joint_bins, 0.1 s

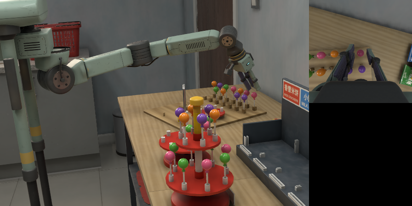R joints -26 97 84 54 109 77 135, 1010 22 120, 48 13 -87, 27 -96 0, 34. Torso joints 616. Base. Camera 359 -1520 544, 14 95 -28, 98 -17 -6

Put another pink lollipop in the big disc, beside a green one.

129 127 130 128 129 127 125 73 128 128 128 128
